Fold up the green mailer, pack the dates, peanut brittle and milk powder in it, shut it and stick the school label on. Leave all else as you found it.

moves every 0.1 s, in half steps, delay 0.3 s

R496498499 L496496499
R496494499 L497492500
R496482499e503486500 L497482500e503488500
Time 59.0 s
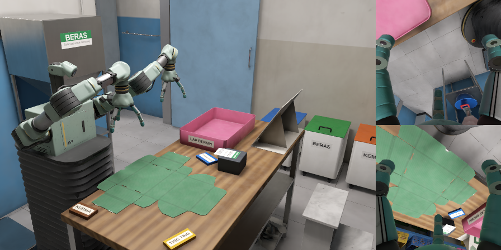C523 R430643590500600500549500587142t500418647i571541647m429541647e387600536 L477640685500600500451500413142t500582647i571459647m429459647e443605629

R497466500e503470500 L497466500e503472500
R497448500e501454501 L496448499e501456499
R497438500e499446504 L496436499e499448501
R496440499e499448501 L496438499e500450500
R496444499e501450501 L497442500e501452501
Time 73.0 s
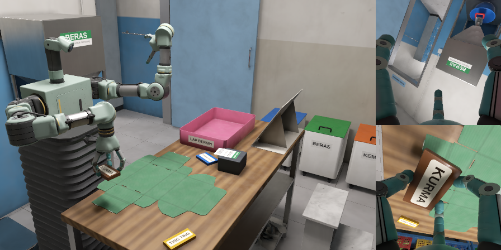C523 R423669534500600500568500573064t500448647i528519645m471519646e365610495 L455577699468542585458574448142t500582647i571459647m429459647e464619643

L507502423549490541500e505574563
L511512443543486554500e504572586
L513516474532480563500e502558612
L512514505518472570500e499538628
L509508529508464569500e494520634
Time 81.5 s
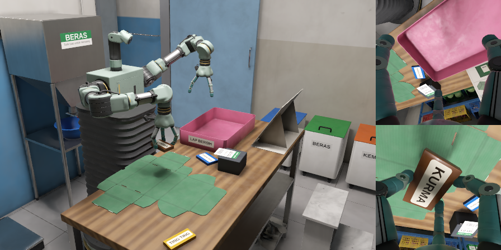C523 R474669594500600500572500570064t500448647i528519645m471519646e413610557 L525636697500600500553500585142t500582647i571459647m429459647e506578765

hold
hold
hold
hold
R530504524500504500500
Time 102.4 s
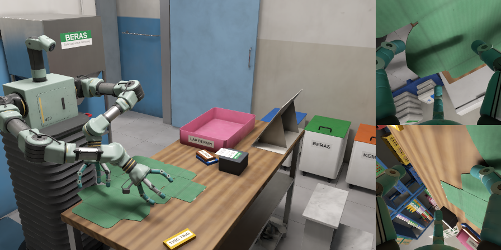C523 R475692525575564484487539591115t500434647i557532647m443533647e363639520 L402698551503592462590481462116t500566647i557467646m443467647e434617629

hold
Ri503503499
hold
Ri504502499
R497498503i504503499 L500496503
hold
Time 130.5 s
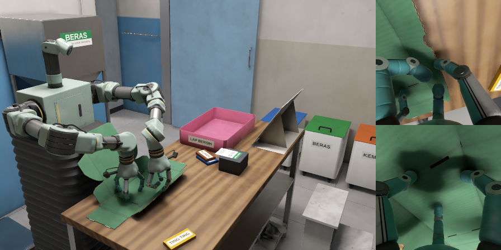C523 R439704544500600501497499600080t500452647i542524646m459524647e397619493 L477692534514599495595485471009t500499646i516490609m484491608e461613603

L538570496502476518500t500513512
Ri499506502 L521570503503480524500t500515512
L494546510501480523500t500512508
L470514519501480517500
L458470527499476513500
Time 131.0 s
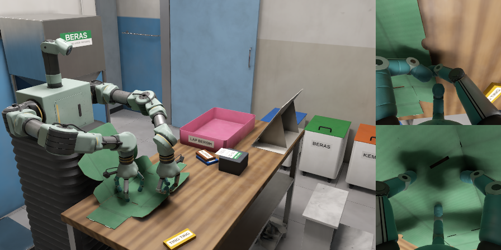C523 R439704544500600501497499600080t500452647i542524646m459524647e397619493 L485698532505600499599495490017t500488639i516490609m484491608e456623596

L455442530499474513500
L455438530497474519500
L456452528497474527500
L458468529495474533500t500497498
Rt500497501 L458478529494474537500
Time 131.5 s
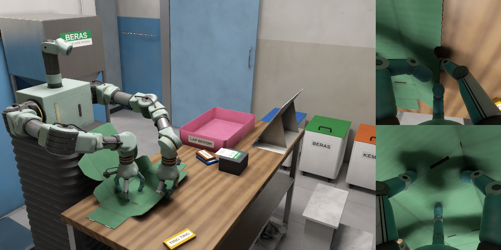C523 R439704544500600501497499600080t500452647i542524646m459524646e397619493 L480701535492600499600508505010t500501648i516490609m484491608e459624600

L455488532492476536500t500494496
L451498534491476537500t500494496
L448508534488478538500t500494496
Rm493500502 L447518533488480538500t500493496
L460516524492488527500
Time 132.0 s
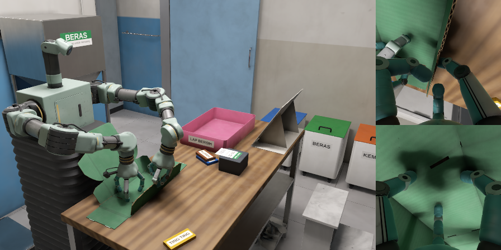C523 R439704544500600500497500600080t500452647i542524646m459524646e397619493 L469691542470595491591531526011t500503648i516490609m484491608e466621613

Ri499507503 L482512514495494514500t500495498
L524502516499494504500
L564496527501488499500
Rt500497500m492501501 L593492540503484497500t500501501
Ri500507502 L599494545502482494500t500503502
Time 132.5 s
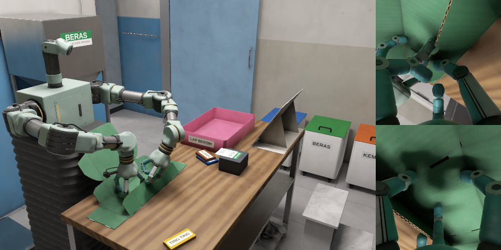C523 R439704544500600500497500600080t500452647i542523646m459524647e397619493 L459693548452585479578552534011t500497644i516490609m484491608e471629627

L596502548503482497500t500504503
L594512551501482499500t500504502
L594520554500482500500t500503502
L589522553500484500500t500502501
L563516537501488499500
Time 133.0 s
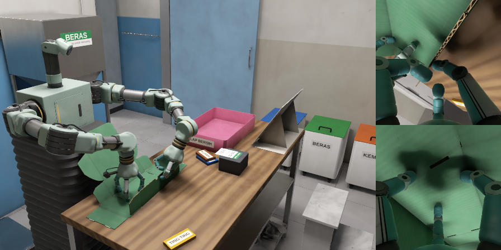C523 R439704544500600501497499600080t500452646i541524647m459524646e397619493 L477692556457586475575550543011t500497645i516490609m484491608e472628632

Ri500508502m492502502
hold
Rt500498501 L501500499
L501500499500500500500
hold
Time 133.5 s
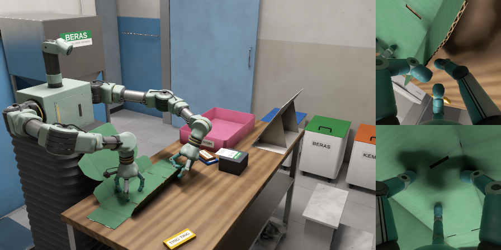C523 R439704544500600501497499600080t500452646i542523646m459524646e397619493 L493695565460586470570550551009t500500647i516490609m484491608e473630635

Ri500508502 L501502501499498501500
L507506528496486504500
Ri500509502 L513512560493472507500
L519516587491462510500
Rt500497501 L517514593489458509500
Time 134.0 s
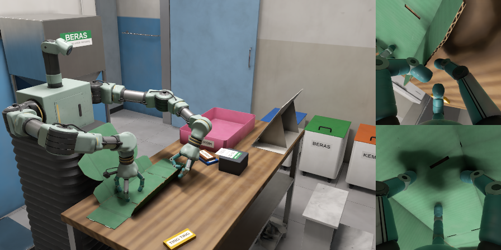C523 R439704544500600501497499600080t500452646i542524646m459524647e397619493 L493696566460586470569550552009t500500647i516490609m484491608e473630635

Rm491502501 L496502585487464512500e488512634
L466486571485470514500e481504633
L435474546487476512500
L416468519491480508500
Rt500497501i501509502 L411466482495480503500t500499499
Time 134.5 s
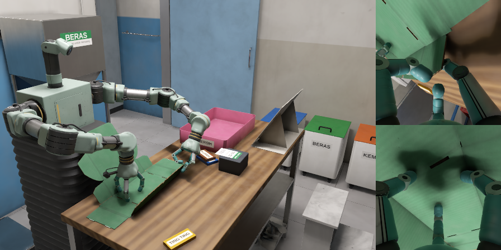C523 R439704544500600501497499600080t500452647i542524646m459524647e397619493 L495698583464580452549560564009t500500647i516490609m484491608e473634661

L418466451500476500500
L442476424506472500500
L468486407510470498500t500498499
L493504405510474498500t500498499
L508512416508478497500
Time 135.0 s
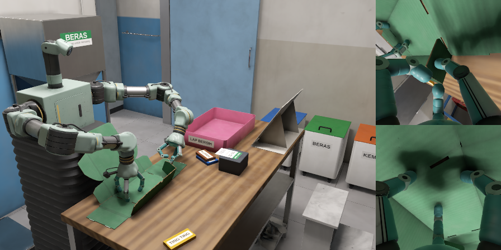C523 R439704544500600501497499600080t500452647i542524646m459524646e397620493 L478691583472577442535564568010t500501647i516490609m484491608e469632680

L513514447507486498500
L506506478503494500500
L489500530493506502500
L469496577485520505500
Rt500496501 L475500612479528508500
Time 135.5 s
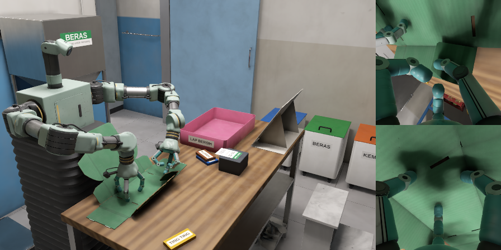C523 R439704544500600501497499600080t500452647i542524646m459524646e397619493 L477692566483581444523559577009t500499646i516490609m484491608e472630666

Rm490502502 L492504624479530508500t500501500
L499512625482522508500t500501501
L492516624488514508500
L480518624491506508500
L470518624492504506500
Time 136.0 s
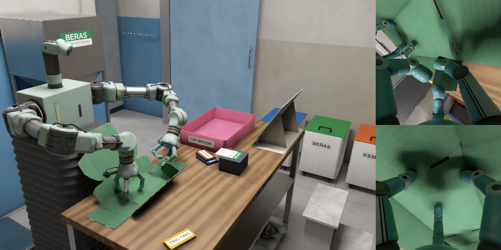C523 R439704544500600500497500600080t500452647i542524646m459524646e397619493 L473692585470573438532569565009t500499646i516490609m484491608e467634683

L447520605495506503500
L421524582499510501500
Rt500496500i501510502 L405528549500512500500
L409528521501514501500e476498527
L438518482499516501500e507502493
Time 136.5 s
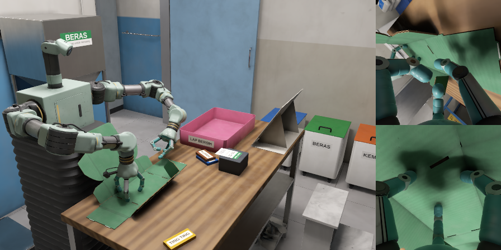C523 R439704544500600501497499600080t500452647i542524646m459524647e397620493 L466696612464567435533574558009t500500647i516490609m484491608e454636706

L474504450499518501500
L513484437499522501500
Rt500497501 L537466437501528501500
Ri502510502m490503501 L545458441501536501500
L539462438501540499500
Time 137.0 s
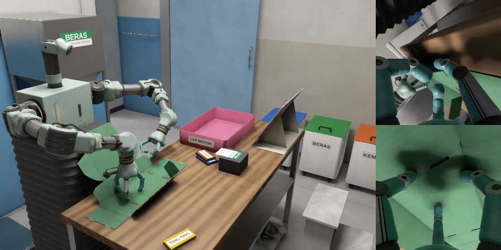C523 R439704544500600501497499600080t500452646i541524646m458524647e397620493 L451700612456566439539575553009t500500647i516490609m484491608e451636710

Rm490504501 L520472435503544497500t500499499
L505482435502544494500
Ri502511503 L489488437504546493500
L479494439504544493500
Rm489503502 L471500442504544493500t500499499
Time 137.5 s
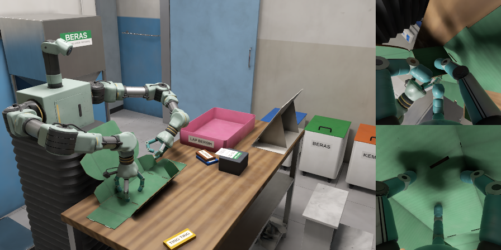C523 R439704544500600501497499600080t500452646i542524646m459524646e397620493 L458693599441567455554574540010t500501647i516490609m484491608e464636690

L463508445504542493500
Ri502511502 L452518452502540491500
L445526459502534491500
L456522474502524494500
hold
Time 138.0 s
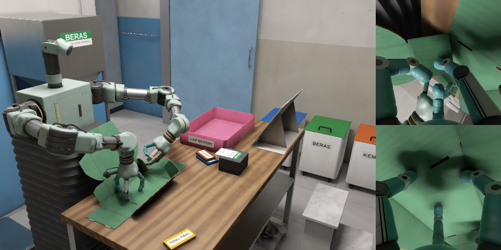C523 R439704544500600501497499600080t500452646i541524647m459524647e397619493 L452693587433572479569570521009t500500646i516490609m484491608e472634667

R496544499 Lt500500501
hold
hold
Rt500497501 Lt500501501
hold
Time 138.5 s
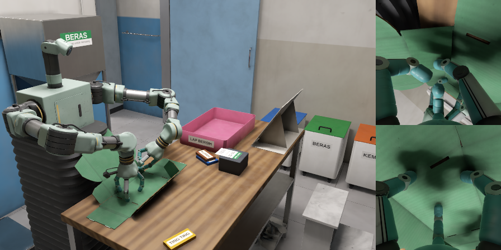C523 R439704544500600501497499600080t500452647i541524647m459524647e397619493 L445696583434574489573567512010t500499646i516490609m484491608e473635656

Rm489503501 L504502498
L507502498t500502500
hold
Ri503511501
hold
Lt500501501
Rm488503501
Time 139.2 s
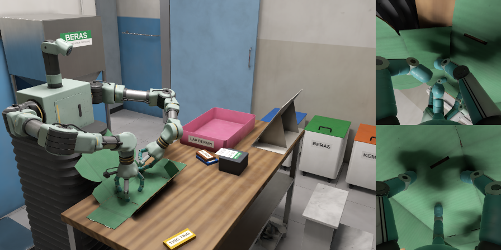C523 R439704544500600501497499600080t500452647i541524647m459524647e397619493 L446696583434574489573567512009t500500646i516490609m484491608e473635656

L521492503501496493500
L561476509503490484500
L589468523506482476500
L591472536508476470500
L577482549509474468500t500499500
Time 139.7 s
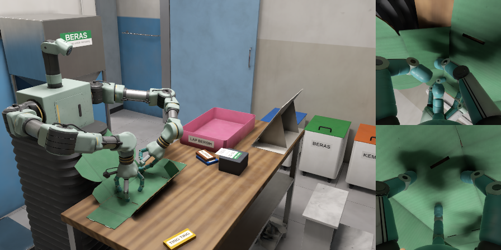C523 R439704544500600501497499600080t500452647i542524646m459524646e397619493 L448695583436576488574565513009t500501647i516490609m484491608e473634656

L566488556511474467500
L556492558514472467500
Ri503511502 L545494561517472469500
L536494562518470471500
L533492562518470471500
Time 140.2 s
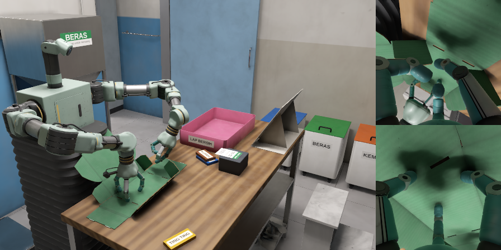C523 R439704544500600500497500600080t500452647i542524646m459524646e397619493 L467691593458589484583545532009t500500647i516490609m484491608e473625666

L533494562518472471500
L535494560518472471500e485470538
Rt500497500 L533502559520472472500
Ri503510503 L530512556521472473500
L529526555525472474500
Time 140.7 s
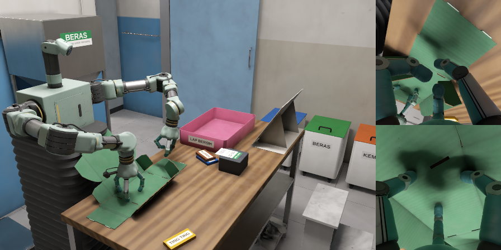C523 R439704544500600500497500600080t500452647i542524646m459524646e397619493 L476690607483598490581520555009t500500647i516490609m484491608e469619679

L529532555525472474500
Rm487503501 L527544548523476477500
Rt500497501 L521562537519480482500
L511568521512488489500
Ri504511502 L503554503
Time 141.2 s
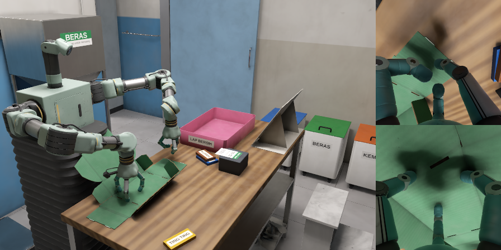C523 R439704544500600501497499600080t500452646i542524646m458524646e397620493 L483694621505600506568493573009t500500647i516490609m484491608e467616683

L495530488503498497500
L489512477
L483512471
Rt500498501 L484512470
L484512473
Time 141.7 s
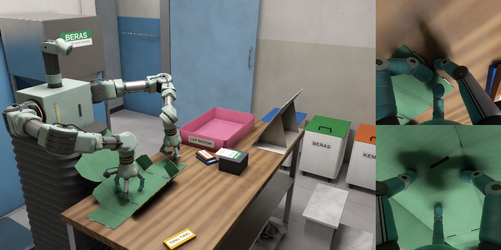C523 R439704544500600501497499600080t500452646i541524647m458524646e397620493 L485704624511598513561482577009t500500647i516490609m484491608e469620681

L484512473t500499499
Ri504512502m487504501 L486512477t500496498
hold
L494512489t500492496
L497508492t500490495
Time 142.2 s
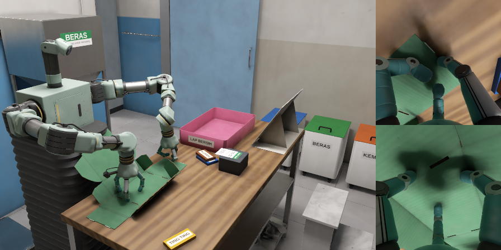C523 R439704544500600501497499600080t500452647i541524647m458523646e397620493 L482704619512598514560481577014t500507650i516490609m484491608e470621675

L498504493t500488494
Ri505512502 L498498493t500486494
L498492493497502503500t500484493
Rm487505502 L498486493t500483492
L498480493t500482491
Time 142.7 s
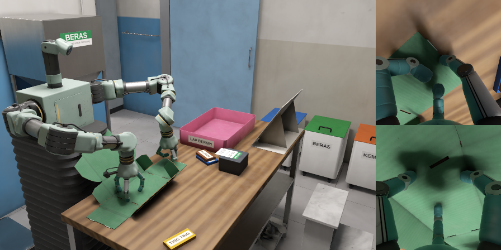C523 R439704544500600501497499600080t500452647i541524647m458524646e397620493 L482704618512598515560481577016t500511651i516490609m484491608e471620674

Rt500498501 L495474490t500482491e499480501
L492470485t500481490
L490466481496502504500t500480489
Ri505513501 L489466479495502506500t500479488
L489464477491502508500t500478487
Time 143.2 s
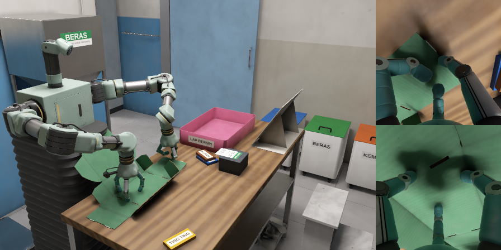C523 R439704544500600501497499600080t500452647i542524647m459524647e397619493 L482701618512598514561482577014t500508651i516490609m484491608e470619675

Rt500498500m487505501 L489466477t500477486
L489468477493504505500t500476486
Rm486505501 L489476479t500475485
Lt500475484
Lt500475483
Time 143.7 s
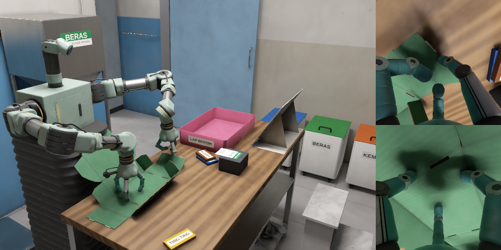C523 R439704544500600501497499600080t500452647i542524646m459524647e397619493 L481693616509599511560486578014t500507650i516490609m484491608e470615676

L492506491499502504500t500478484
hold
Rt500498501
Ri504513502 Lt500493496
Rm486504501 L502506510496502504500t500504505
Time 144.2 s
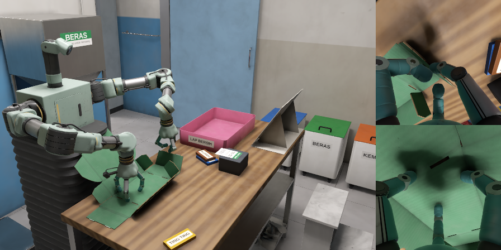C523 R439704544500600501497499600080t500452646i542524646m459524647e397620493 L481689614509599509561487578018t500487637i516490609m484491608e470612676

L515498532488502511500t500509510
Rm486503501 L526500550480502520500t500512511
Ri505511503 L529512552474500523500t500511509
Rt500496501 L525528544470500524500t500514509
L517540529470500524500t500512508
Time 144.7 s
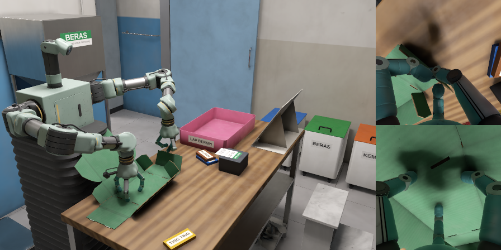C523 R439704543500600501497499600080t500453646i542525646m458525647e397619493 L481690617504600505562494578021t500482635i516490609m484491608e469614679

L512546516470500524500t500508505
Ri505512502 L507550507469500523500
L498544490473500521500
L482528466480500514500t500501500
L470514438488500508500
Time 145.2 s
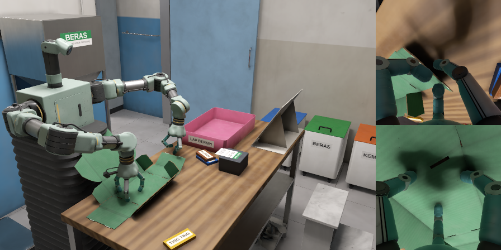C523 R439704544500600501497499600080t500452647i541524647m458524647e397619493 L485697624485597482561523576010t500499646i516490609m484491608e463622694

L462512426e519508463
L465504434503500500500
L476480455514500491500
Ri505512501 L484454473522500482500
L487438475526500477500
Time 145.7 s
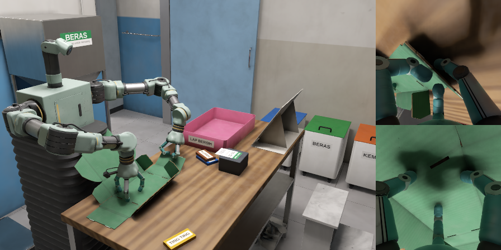C523 R439704544500600501497499600080t500452647i541524647m458524647e397619493 L479703614477593471558537572009t500500647i516490609m484491608e464628692

L486436471528500477500
L481436464530500478500
Ri506512501 L476438455531500477500t500498499
Rt500497500 L471444448530500476500t500497499
L467450435530500476500t500496498
